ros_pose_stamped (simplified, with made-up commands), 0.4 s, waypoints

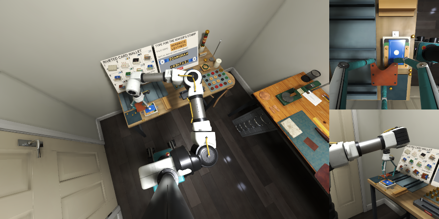R 533 35 61, 1 -4 -100, -91 41 -3, 88, tips 0 -40 200, 35 20 200, -60 36 200. Camera 106 -21 969, 34 -11 -93, -30 -95 0
pose: {position: {x: 0.5328, y: 0.0351, z: 0.0610}, orientation: {x: 0.542, y: -0.840, z: 0.022, w: 0.007}}
gripper: {position: 0.0876}
thumb: {thumb_x: 0.0000, thumb_y: -0.0401, thumb_z: 0.1999}
index: {index_x: 0.0351, index_y: 0.0203, index_z: 0.2001}
middle: {middle_x: -0.0601, middle_y: 0.0356, middle_z: 0.2001}

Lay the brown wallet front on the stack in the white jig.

pose: {position: {x: 0.4977, y: -0.0161, z: 0.0564}, orientation: {x: 0.541, y: -0.840, z: 0.028, w: 0.016}}
gripper: {position: 0.0837}
thumb: {thumb_x: 0.0000, thumb_y: -0.0401, thumb_z: 0.2000}
index: {index_x: 0.0337, index_y: 0.0212, index_z: 0.2001}
middle: {middle_x: -0.0568, middle_y: 0.0334, middle_z: 0.2010}
